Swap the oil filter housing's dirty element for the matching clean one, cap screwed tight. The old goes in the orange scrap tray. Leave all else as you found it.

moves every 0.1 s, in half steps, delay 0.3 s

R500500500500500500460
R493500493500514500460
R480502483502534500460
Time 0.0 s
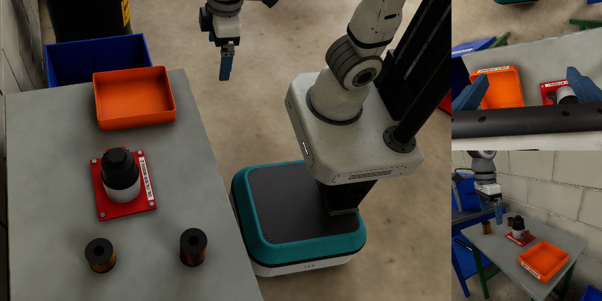C555 R509659420500600499520499402110e596579449

R456506465502556498500
R434510446500570500464
R416514431500582500500
R408514425500590502500
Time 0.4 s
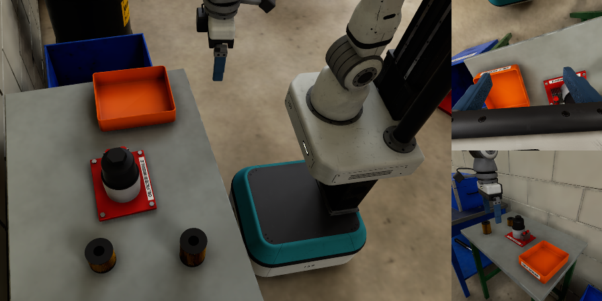C555 R507659418500600500504500400096e593579449

R405514422500594502500
R403514422500598502500
R403516422500598502500
R403518422500596502500
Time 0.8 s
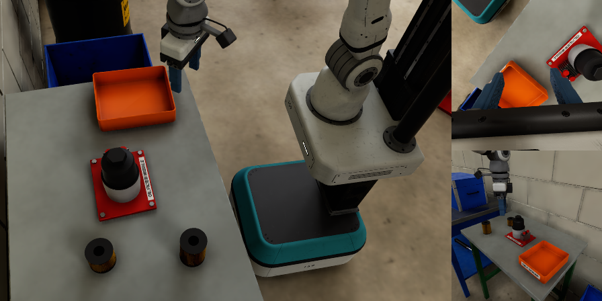C555 R490661404500600500448500415064e576582441

R406520424500592502500
R414526429500586502500
R432530444500576502500
R456532465500566502500
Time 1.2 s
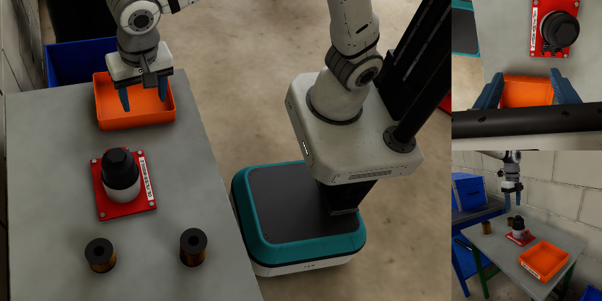C555 R471665388501600500406501466064e555591430

R480522483500544502500
R495510495500520502500
hold
hold
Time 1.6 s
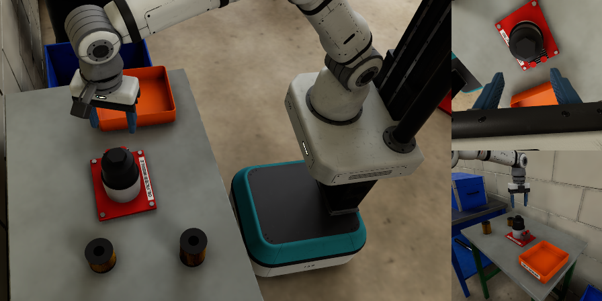C555 R458671378501600500402501519064e540603420

R500500500
R501512494
R501526490498500502500
R502548482
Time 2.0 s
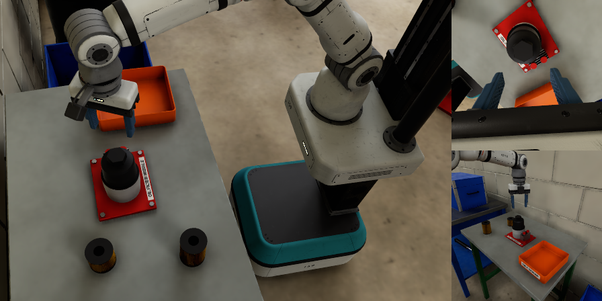C555 R458671377500600500402500521064e540603420

R503562478500500500485
R502566482
R499560490
R500544498
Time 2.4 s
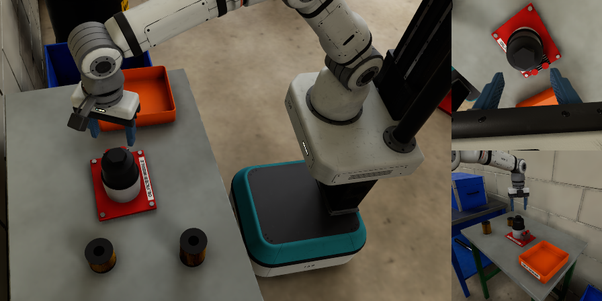C555 R459678375500600499402500521064e540603419

R500528498
R500514500
hold
hold
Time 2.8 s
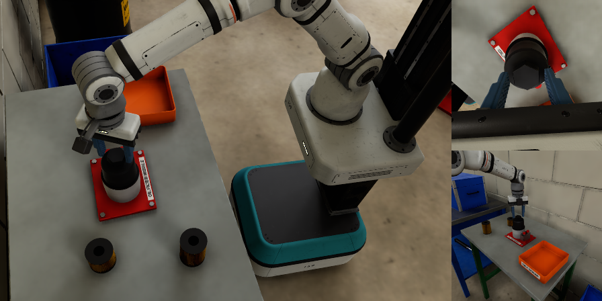C555 R458689373500600500402500521049e537606417

R500498500500500500460
R502498500500500500460
R502498500500500500460
R500500500500500500460
R500500500500500500461
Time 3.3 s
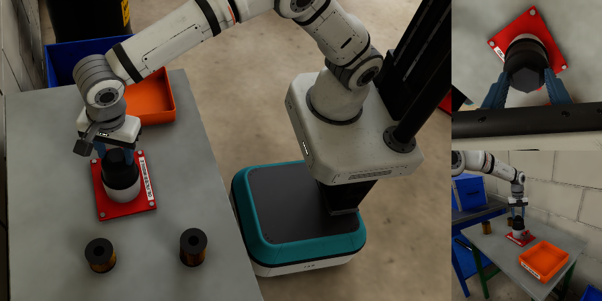C555 R458691373500600500402500521049e537607417

hold
hold
hold
R500500500500490500500
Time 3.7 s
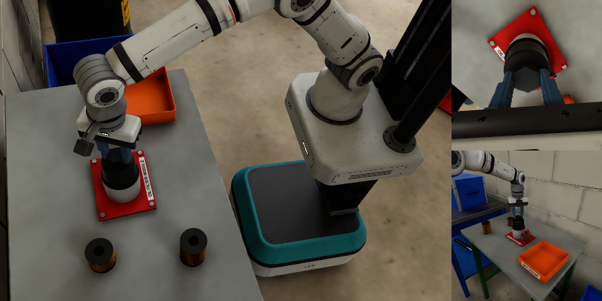C555 R459690373500600500402500521035e537607417

R500500500500476500500
R500500500500456500500
R500500500500438500500
R500500500500416500500
R500500500500398500500
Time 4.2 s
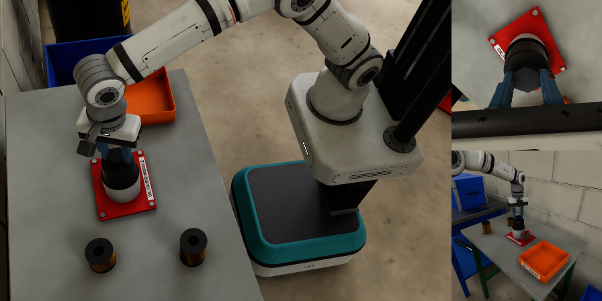C555 R459690373500600500401500512035e537607417

R500500500500390498500
R498500500500390498500
R498500500500390498500
R498500500500388498500
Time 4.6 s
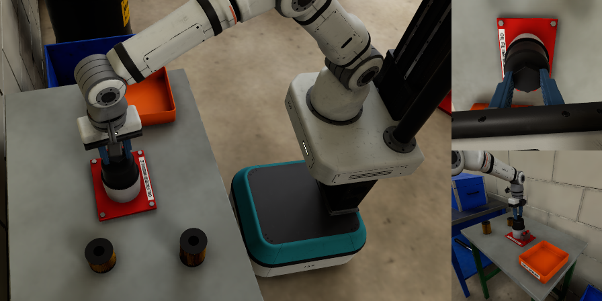C555 R459690373499600500412500452035e537606417

R498498500500388498500
R498498500500390498500
R498498500500390498500
R498498500500390498500
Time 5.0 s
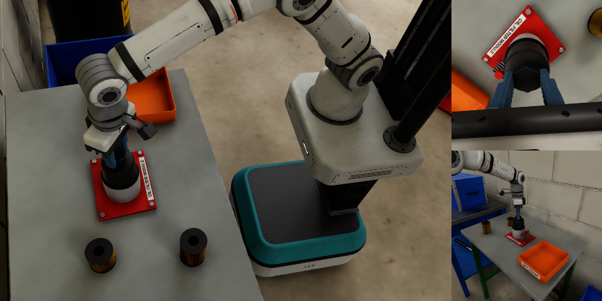C555 R459690373499600500471499404035e537606417

R498498500502390498500
R498498498502390498500
R498498498502388498500
R498498498502388498500
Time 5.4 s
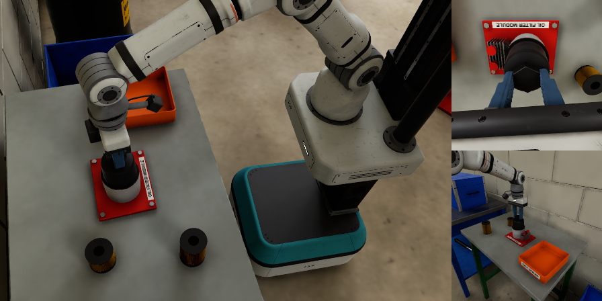C555 R459690373499600499555500416035e537606417

R498498498502390498500
R500498498502390498500
R500498498502390498500
R500498498502388498500
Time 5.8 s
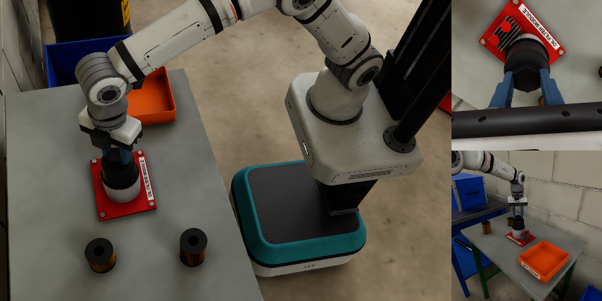C555 R459690373499600499595501470035e537606417

R500498498502388498500
R500498498502392498500
R500498498502408498500
R500500500502428498514
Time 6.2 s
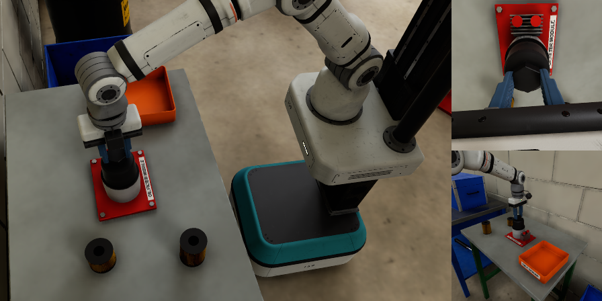C555 R459690373499600499589501546035e537606417

R500500500502458498500
hold
hold
R502498500502504500500
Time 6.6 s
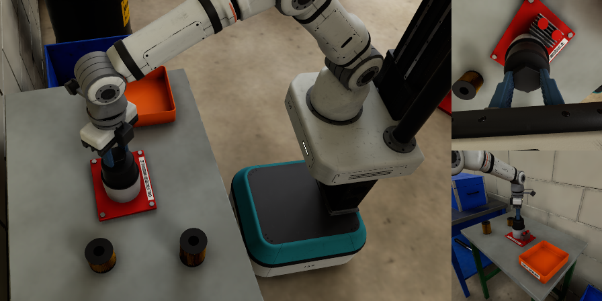C555 R458690373500600499548501588037e537606417

R502498500502526500500
R500498500500556500500
R500500500500586502500
R500500500500604502500
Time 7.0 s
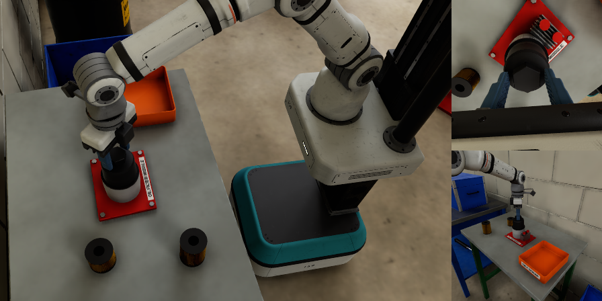C555 R459690373500600500547500588049e537606417

R500500500500614500500
R500500500500618500500
R500500500500618500500
R502498500500616502500
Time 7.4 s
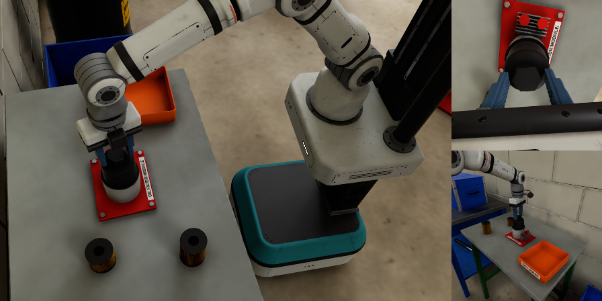C555 R459690373500600500590501544049e537606417

R500498500500616500500
R500500500500618500500
R500500500500618500500
R500498500500616500500
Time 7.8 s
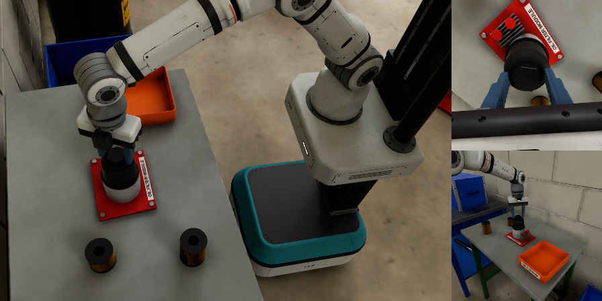C555 R459690373499600499593500464049e537606417

R502498500500616500500
R500500500500618500500
R500500500502618502500
R500500500502616502500
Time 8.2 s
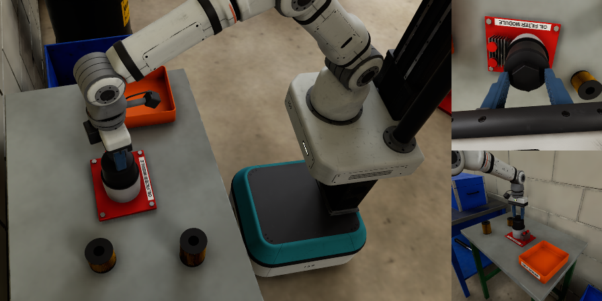C555 R459690373500600499537499407049e537606417

R500500500500616500500
R500500500500616500500
R500498502500618502500
R502500500500614502500
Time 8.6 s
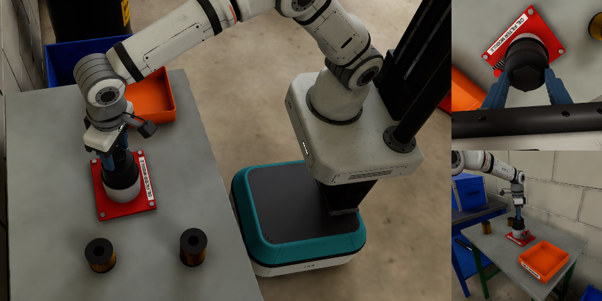C555 R459690373500600500457500410049e537606417

R502498500500598502500
R500500500500576500500
R500500500500544500500
R500500500
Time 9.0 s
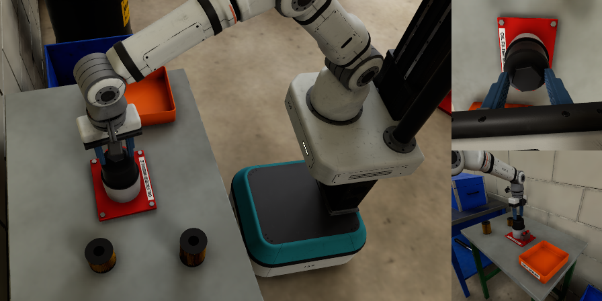C555 R459690373500600500405500468049e537606417

hold
R500498500500500500460
R500500500500500500460
R500500500500500500460
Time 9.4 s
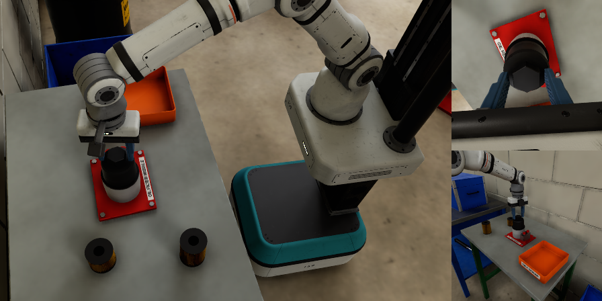C555 R459690373500600500400500495049e537606417

R500500500500500500460
R500500500500500500463
hold
hold
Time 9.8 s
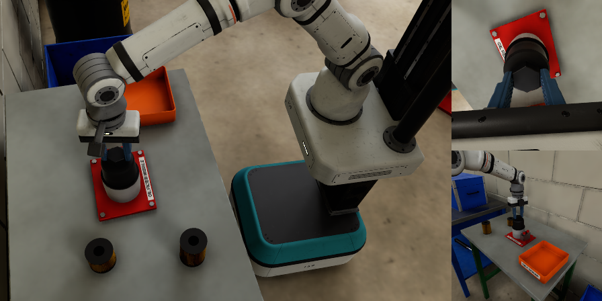C555 R459690373500600500400500495036e537606417

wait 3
R500498500500472500500
R500498500500442500500
R500498500500414500500
R500498500500396500500
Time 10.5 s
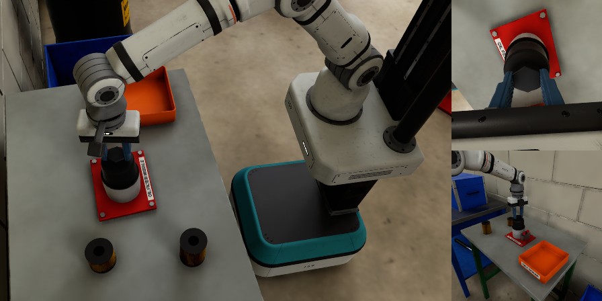C555 R459690373500600500401500489035e537606417

R500498500500386498500
R500498500500382498500
R500498500500382498500
R500498500500382498500
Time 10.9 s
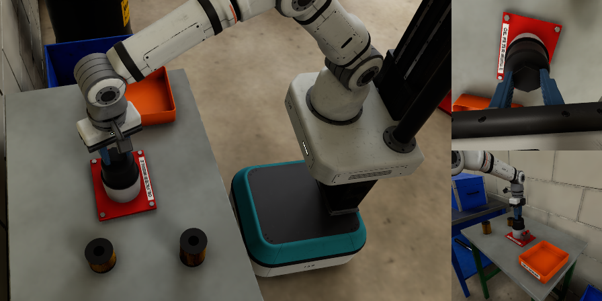C555 R459690373499600500430500428035e537606417

R500498500500384498500
R500498500500384498500
R500498500500382496500
R500498500502382496500
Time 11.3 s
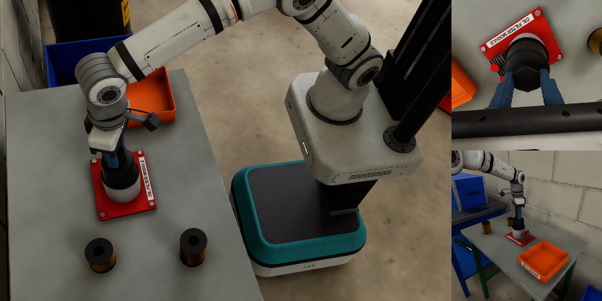C555 R459690373499600500495500400035e537606417

R500498500502382498500
R500498500502384498500
R500498500502384498500
R500498500502382498500
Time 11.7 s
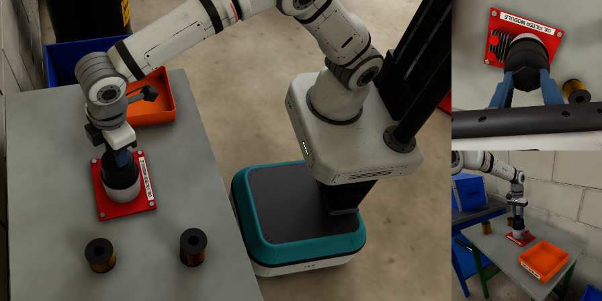C555 R459690373499600499570500429035e537606417

R500498500502382498500
R500498500502382498500
R500498500502384498500
R500498500502384498500
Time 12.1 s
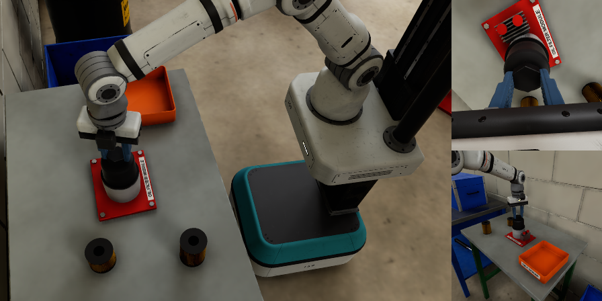C555 R459690373499600499600501503035e537606417

R500498500502382500500
R500498500502384500500
R500498500502402500500
R500498500502424500514
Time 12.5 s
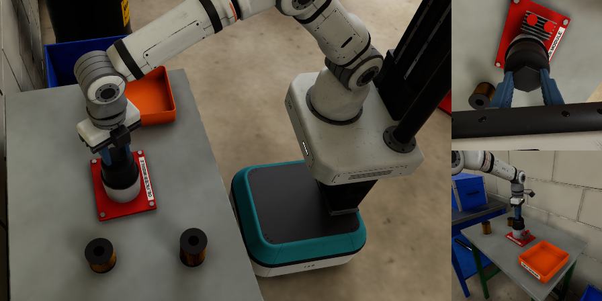C555 R459689373500600498566501575035e537606417

R500498500502456500500
hold
hold
R500500500502500500500
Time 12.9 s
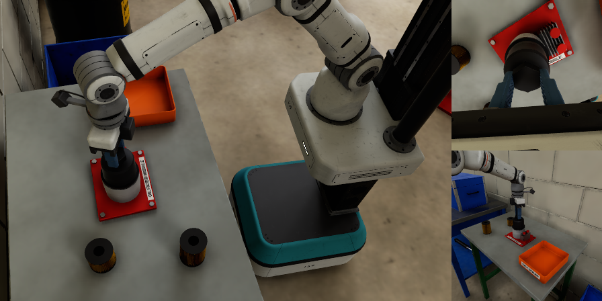C555 R459689373500600499508501600035e537606417

hold
R500500500500504500500
R500500500500526500500
R500500502500554500500
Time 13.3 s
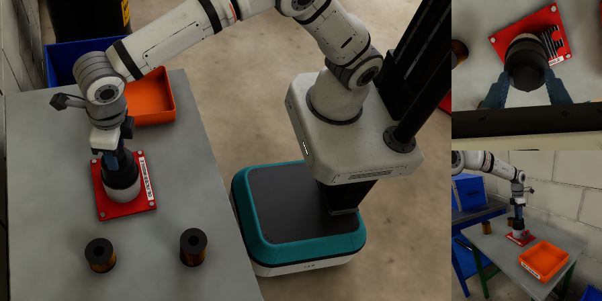C555 R459689373500600500505500600049e537606417

R500500500500582500500
R502500500500602502500
R502500500502610502500
R500498500502612500500
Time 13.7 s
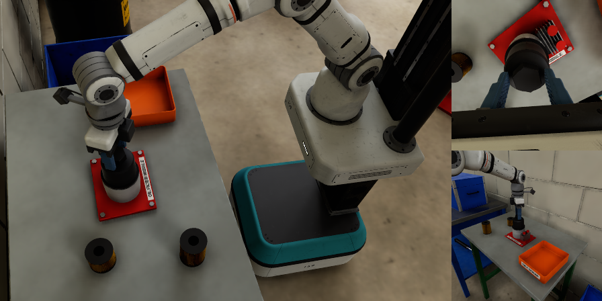C555 R458689373500600500530500595049e537606417

R500500500500612500500
R500500500500614500500
R502498500500614502500
R500498500500612502500
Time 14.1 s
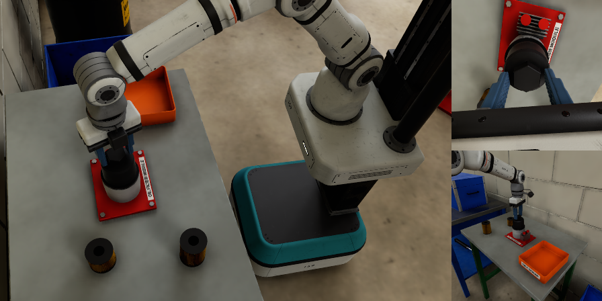C555 R458689373500600500588500548049e537606417

R500500500500612500500
R500500500500614500500
R500500500500614500500
R500498500500612500500
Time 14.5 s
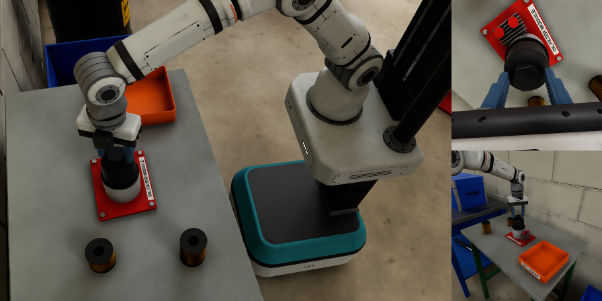C555 R459689373499600500596500471049e537606417

R500498502500612500500
R500500500500612502500
R502500500500614502500
R502500500500614500500
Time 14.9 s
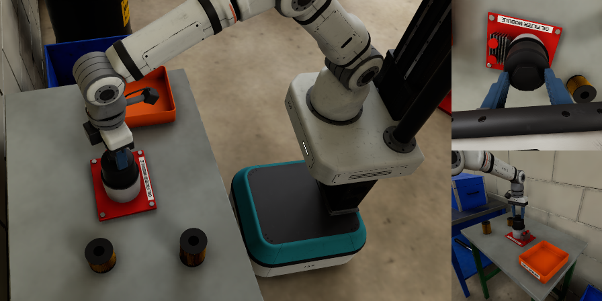C555 R458689373500600500546500411049e537606417

R500500500500612500500
R498500500500612500500
R500498500500612502500
R502498500500614502500
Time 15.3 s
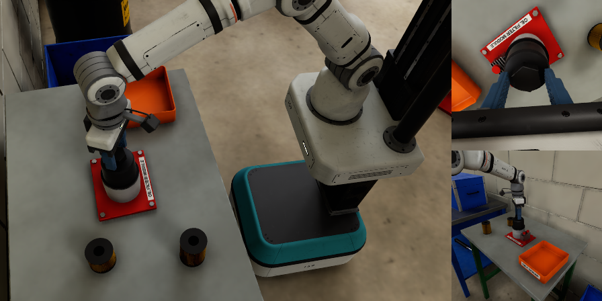C555 R459689373500600500469500405049e537606417

R502500500500614500500
R500500500500614500500
R498500500500612500500
R500498500500610502500
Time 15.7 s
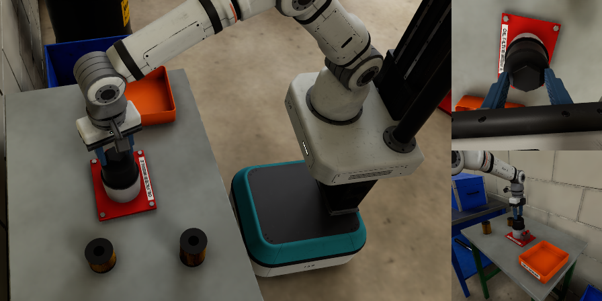C555 R459689373500600500410499456049e537606417

R502500500500594502500
R502500500500574500500
R500500500500542500500
hold
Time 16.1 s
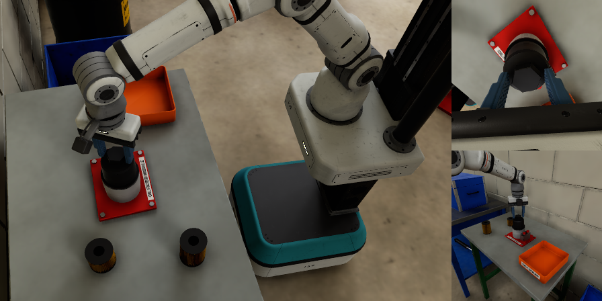C555 R459689373500600500407500538049e537606417

R500498500500502500500
R500498500500500500460
R500500500500500500460
R500500500500500500460
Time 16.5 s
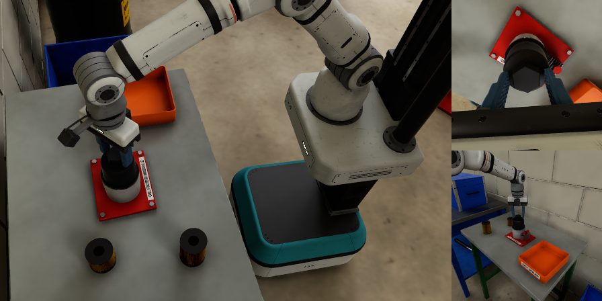C555 R459689373500600500416500555049e537606417

R500500500500500500460
R500500500500500500464
hold
hold
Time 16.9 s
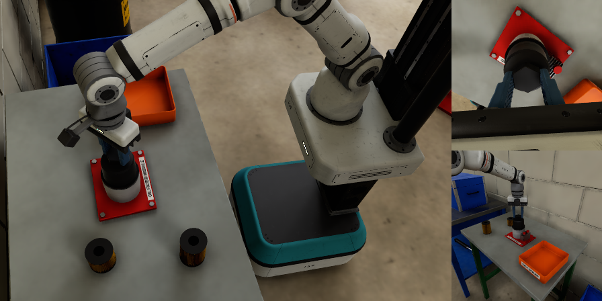C555 R459689373500600500416500555036e537606417

hold
R500500500500472500500
R500498500500442500500
R500498500500414500500
R500498500500398500500
R500498500500388500500
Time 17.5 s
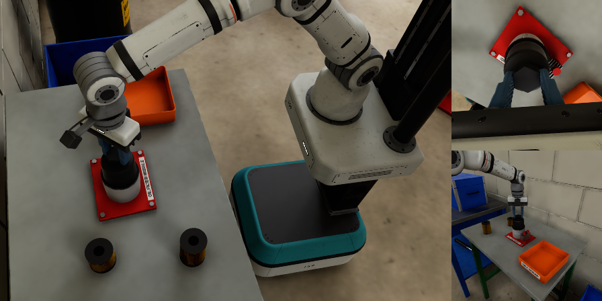C555 R459689373500600500408500538035e537606417

R500498500500384498500
R500498502500384498500
R500498502500384498500
R500498500500384498500
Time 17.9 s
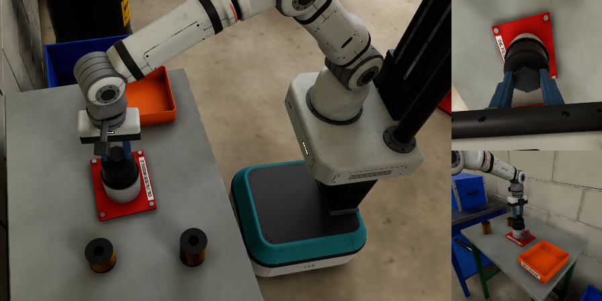C555 R459689373499600500407499464035e537606417

R498498500500384498500
R498498500502384498500
R498498500502384498500
R498498500502384498500
